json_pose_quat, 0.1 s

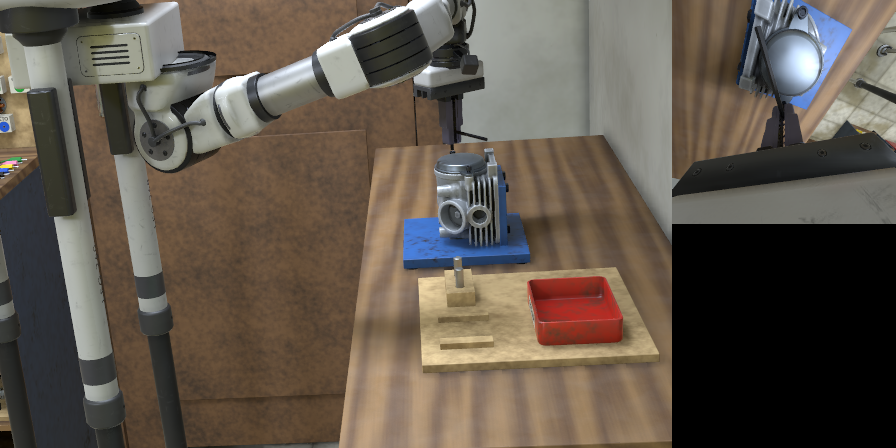R 638 242 176, 0 -1 -100, -81 -59 0, 4. Base. Camera 628 -1573 657, -10 94 -32, 99 8 -8
{"arm": {"position": [0.638, 0.242, 0.176], "rotation": [0.003, 0.891, -0.454, 0.001], "gripper": 0.004}, "base": [0.000, 0.000, 0.000]}

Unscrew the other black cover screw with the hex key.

{"arm": {"position": [0.638, 0.242, 0.175], "rotation": [0.003, 0.840, -0.543, 0.001], "gripper": 0.000}}
